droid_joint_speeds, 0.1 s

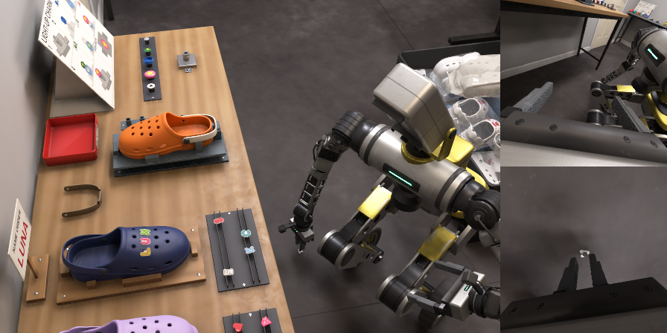R joints -27 30 -21 58 -145 25 15, 53 -372 52, 0 0 -100, -24 -97 0, 22. L joints 16 57 18 119 -50 92 -38, 318 227 734, 3 -90 -43, -100 -5 5, 110. Torso joints 16. Base. Camera 1101 458 1830, -48 -52 -71, -73 69 -1

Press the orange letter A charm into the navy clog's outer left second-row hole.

[0.18, -0.06, -0.12, -0.34, 0.18, -0.15, -0.18, 0.80, 0.01, 0.00, -0.01, 0.00, 0.00, 0.00, 0.00, 0.00, -0.001, 0.000, 0.000, 0.00]
